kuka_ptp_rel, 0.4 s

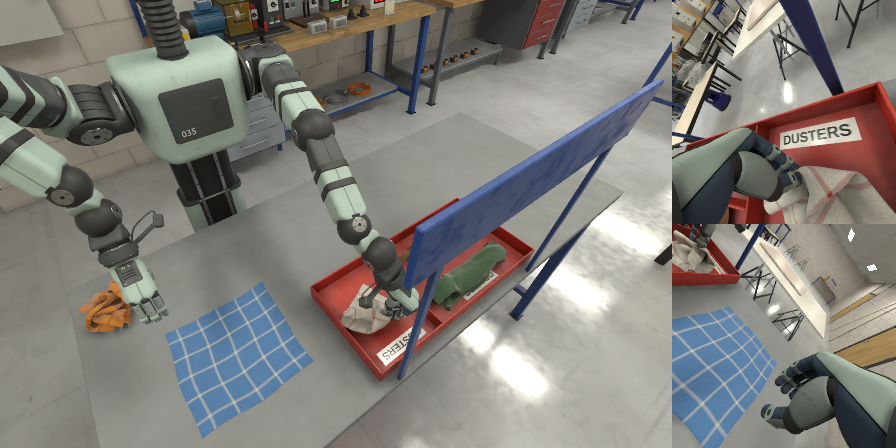R joints 145 34 9 138 22 31 -19, 424 -249 171, 0 0 -100, 100 0 0, 26, tips 13 20 104, 18 59 105, 4 58 106, -10 59 102. L joints 90 -9 2 36 24 -36 33, 664 178 47, -18 -16 -97, -72 -65 24, 0, tips 12 -30 104, 18 -41 105, 4 -40 107, -11 -38 103. Torso joints 835. Base. Camera 922 -155 770, -58 39 -72, 57 82 -1

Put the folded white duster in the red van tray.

L: PTP_REL {A1 -1.99, A2 -0.82, A3 -1.47, A4 -3.82, A5 1.60, A6 -2.83, A7 1.88}
